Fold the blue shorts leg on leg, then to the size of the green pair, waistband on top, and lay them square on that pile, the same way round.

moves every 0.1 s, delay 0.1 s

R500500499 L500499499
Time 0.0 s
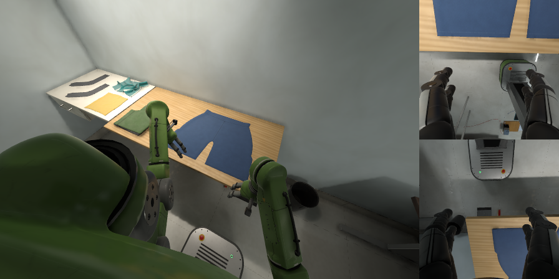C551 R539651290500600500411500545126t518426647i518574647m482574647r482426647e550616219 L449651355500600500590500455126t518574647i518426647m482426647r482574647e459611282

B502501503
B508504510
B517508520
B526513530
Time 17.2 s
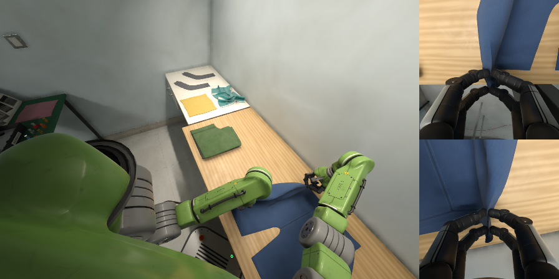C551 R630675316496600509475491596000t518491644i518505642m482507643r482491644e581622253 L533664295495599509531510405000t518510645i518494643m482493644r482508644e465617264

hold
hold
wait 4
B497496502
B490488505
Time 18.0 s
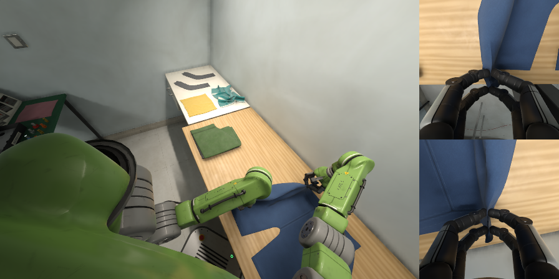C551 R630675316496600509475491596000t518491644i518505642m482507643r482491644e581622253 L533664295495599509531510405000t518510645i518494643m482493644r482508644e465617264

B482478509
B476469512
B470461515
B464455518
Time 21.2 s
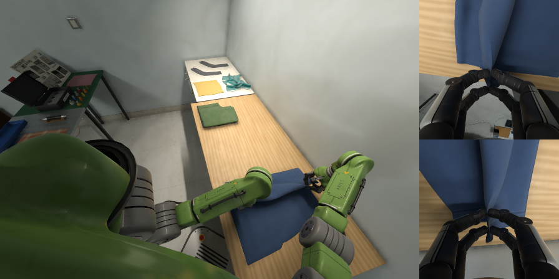C552 R629675316496600508475491596000t518491644i518505642m482507643r482491644e581622253 L533664295496600509531510405000t518510645i518494643m482493644r482508644e465617264

R497499506 B494494501
R497499508 B492492501
R497498509 B492491501
R497498510 Lr500471482 B491490501
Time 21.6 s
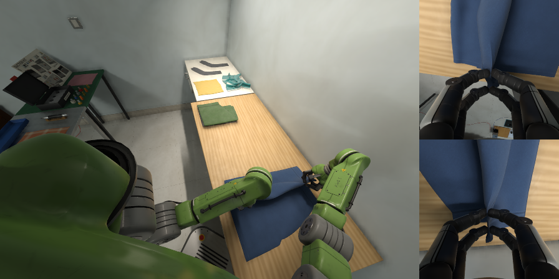C551 R628675319496600508475491596000t518491644i518505642m482507643r482491644e581621255 L533664295496599509531510405000t518510645i518494643m482493644r482508644e465617264

R496499511500501500500 B490490501
R496499513 B489489502
R495499513 B489489502
R495498513 B488488502
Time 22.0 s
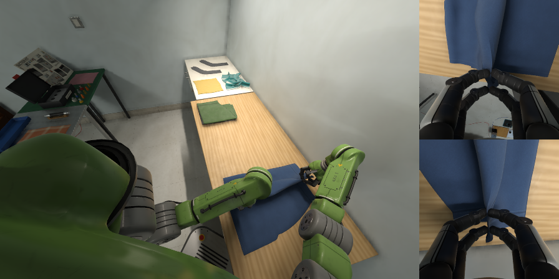C551 R627675324496600508476491597000t518491644i518505642m482507643r482491644e581620259 L533664295495599509531510405000t518510645i518494643m482493644r482508644e465617264

R495499513 B488488502
R495499513 B488488502
R496499514501501500500 B488488501
R495499514 B488488501
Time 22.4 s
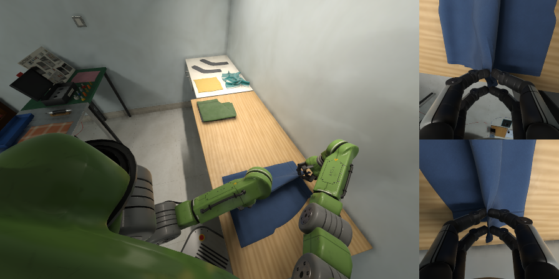C551 R626675330496600508476491597000t518491644i518505642m482507643r482491644e582618263 L533664295495599509531510405000t518510645i518494643m482493644r482508644e465617264

R496498513 B489488502
R496499512 B490489502
R496499511 B490490502
R496499510 B491491501
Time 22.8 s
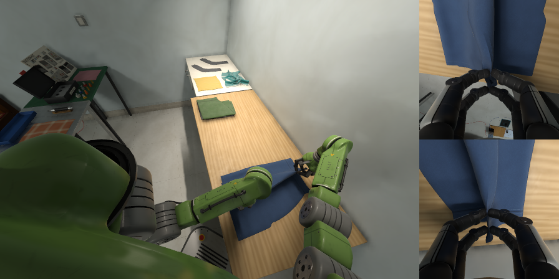C551 R624675336496600509477491597000t518491644i518505642m482507643r482491644e583616267 L533664295495599509531510405000t518510645i518494643m482493644r482508644e465617264

R496499509 B492492501
R497498508 B493493501
R497498507 B494494501
R497499505 B495495501
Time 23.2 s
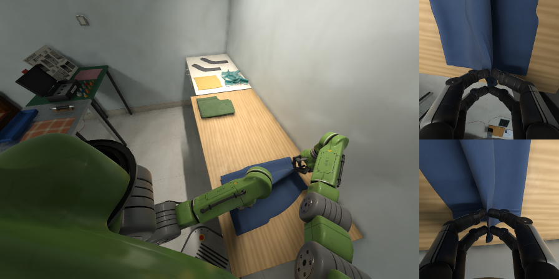C551 R623675340496600509476491597000t518491644i518505642m482507643r482491644e583614270 L533664295495599509531510405000t518510645i518494643m482493644r482508644e465617264

R498499503 B496496500
R498499502
hold
hold
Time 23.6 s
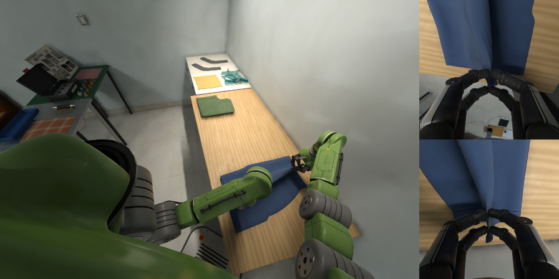C551 R622675342496600509477490597000t518491644i518505642m482507643r482491644e583613271 L533664295495599509531510405000t518510645i518494643m482493644r482508644e465617264

hold
hold
hold
hold
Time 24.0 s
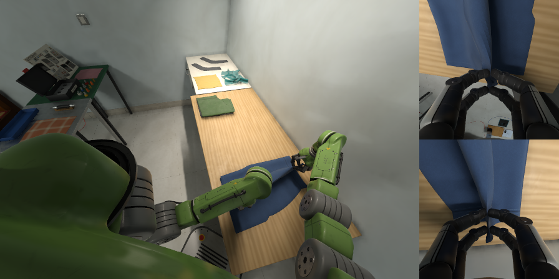C552 R622675342496600509477490597000t518491644i518505642m482507643r482491644e583613271 L533664295495599509531510405000t518510645i518494643m482493644r482508644e465617264

hold
R499501497501499500500 L500502497501500500500
R500503495502499500500 L500506495503500500500
R501506492503498500500 L501510491505500500500
